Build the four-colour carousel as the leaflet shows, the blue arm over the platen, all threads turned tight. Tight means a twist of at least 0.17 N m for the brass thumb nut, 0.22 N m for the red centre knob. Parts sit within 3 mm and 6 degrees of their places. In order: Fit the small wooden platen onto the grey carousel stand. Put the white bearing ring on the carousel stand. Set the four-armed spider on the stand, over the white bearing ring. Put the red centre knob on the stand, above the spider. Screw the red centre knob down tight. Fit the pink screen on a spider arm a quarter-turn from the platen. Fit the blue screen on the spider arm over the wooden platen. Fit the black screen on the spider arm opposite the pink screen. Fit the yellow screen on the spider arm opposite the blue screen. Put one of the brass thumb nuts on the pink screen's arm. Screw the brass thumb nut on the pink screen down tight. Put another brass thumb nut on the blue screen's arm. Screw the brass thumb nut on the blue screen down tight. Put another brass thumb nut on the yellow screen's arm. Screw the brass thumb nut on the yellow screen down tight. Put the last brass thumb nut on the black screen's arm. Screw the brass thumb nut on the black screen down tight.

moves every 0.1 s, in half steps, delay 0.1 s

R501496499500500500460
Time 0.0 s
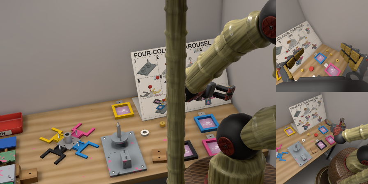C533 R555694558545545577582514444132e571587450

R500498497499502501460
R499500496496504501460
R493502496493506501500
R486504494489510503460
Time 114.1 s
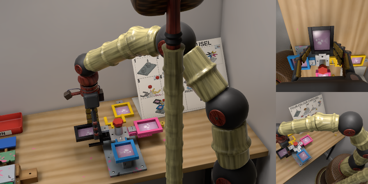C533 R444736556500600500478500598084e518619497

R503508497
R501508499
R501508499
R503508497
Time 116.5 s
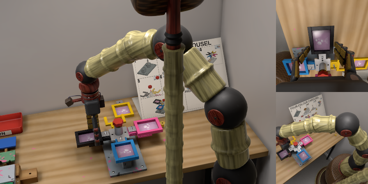C533 R444743555500600500478500598094e515621498

hold
hold
hold
R501486499
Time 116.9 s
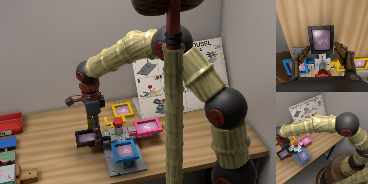C533 R444743555500600500478500598094e516621498

R503470500
R504448510501494501500
R507434521504484504500
R509432537510474510500
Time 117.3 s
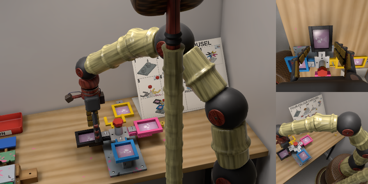C533 R444738556500600500476500597094e518620497

R512442551519464515460
R515458562528458520460
R516476566536454521460
R516490572540452517500
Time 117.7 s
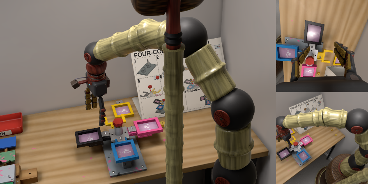C533 R446726567487598512453484587094e526615494

R516502578540450508460
R518516582532446496460
R519524586527444484460
R520534588518446476461
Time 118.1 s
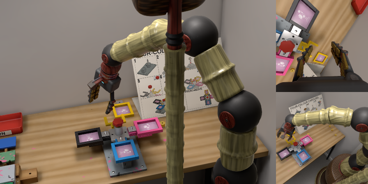C533 R449727584473592529426461555068e531615495

R522540583508448472500
R522540575496450468500
R519540566483452463500
R517544562474454466500
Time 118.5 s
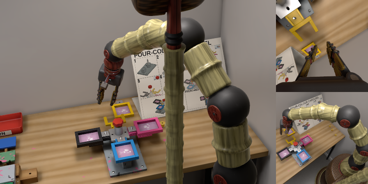C533 R453735603481595524405476518032e524623511

R517550559473456471500
R519554552480460480500
R514552539489468489500
R510538521496482496500
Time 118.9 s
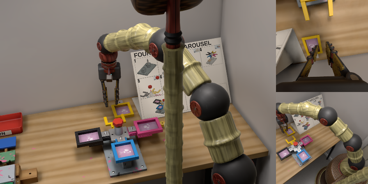C533 R456747617498600501401498487029e513641532

R504522507501492499500
R501510499
hold
hold
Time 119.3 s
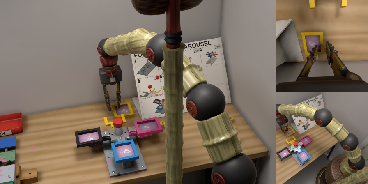C533 R457753620500600499403500478029e511646537

hold
R503500500
R501506499
R501514499
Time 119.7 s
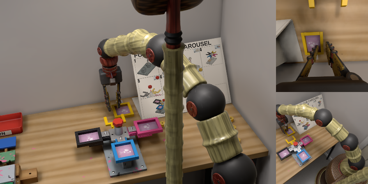C533 R457754620500600499402500478029e511646537

R503520497
R504516499
R504508499
R501500499
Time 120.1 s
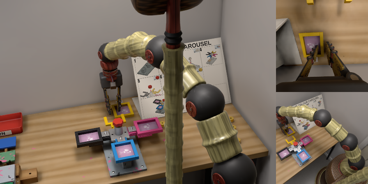C533 R457759620500600499402500478029e510648538

hold
R501496499500500503471
Re497526506
R503496497500500500500
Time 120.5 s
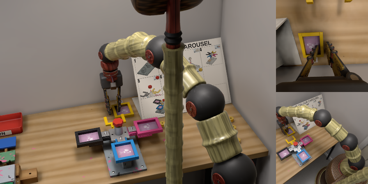C533 R457759620499600499402499478029e510648538

R503496497
hold
hold
hold
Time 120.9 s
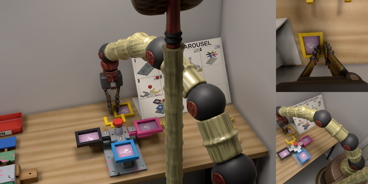C533 R457759620500600499402500478012e511649538

hold
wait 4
R501496496
hold
hold
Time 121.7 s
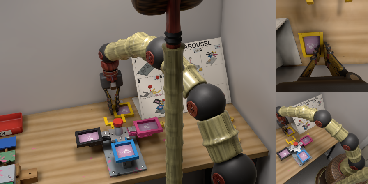C533 R457759620500600499402500478011e511649538

hold
R503484497
R503470497
R503450497
R503436494
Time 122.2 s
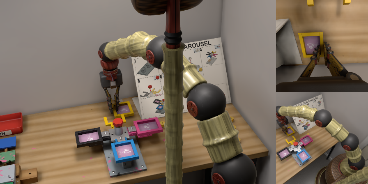C533 R457756620500600499402499478011e511648537

R507430482500494500500
R512434462500484500500
R519436435500472500500
R526438414499460499500
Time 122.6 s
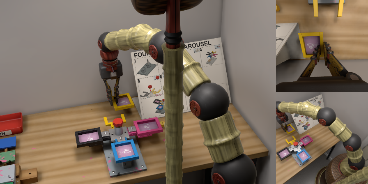C533 R458743616499600500404499472011e514640531

R529444405499450499500
R529450405499444499500
R528458409499440499500
R525462418499436499500
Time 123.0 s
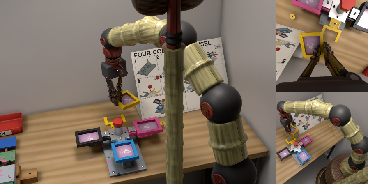C533 R464731596499600500420500440011e522625515

R522464429497434500500
R519468438497432500500
R517472449499432499500
R514474460499432499500
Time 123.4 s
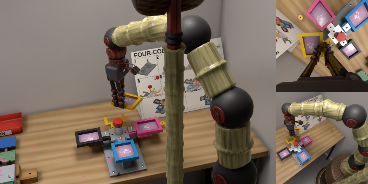C533 R469724580499600500458499409011e529617502

R513478470499432499500
R510480479500434500500
R508482486500434500500
R506484491500432500500
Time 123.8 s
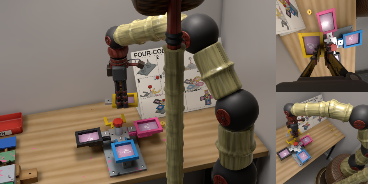C533 R471720574500600499508499400011e533614497

R504488499499432499500
R503492506500434500500
R502494513500434500500
R500496517500432500500
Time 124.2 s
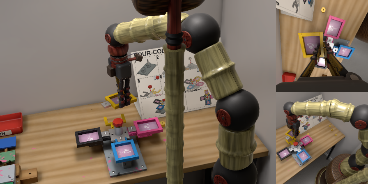C533 R471718574501600499556499417011e533614496

R499500521500432500500
R497504525501432501500
R497508528501434501500
R497514531501434501500
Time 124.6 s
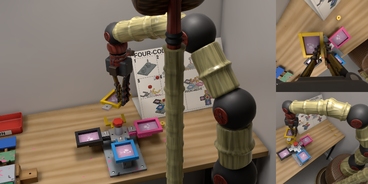C533 R470719579501600499590498456011e531616500

R497522534500434500500
R496530533500438500500
R496540527501448501500
R497548517501462501500
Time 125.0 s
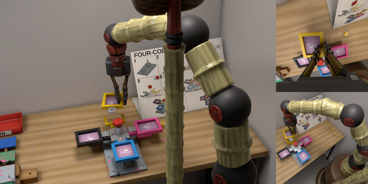C533 R469724586502600499600499503011e527619507

R501540507501480501500
R503526500
R503508497
hold
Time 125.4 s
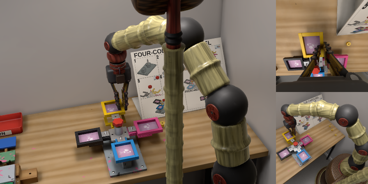C533 R469734589501600499598499521011e525622510

R501496499
hold
hold
hold
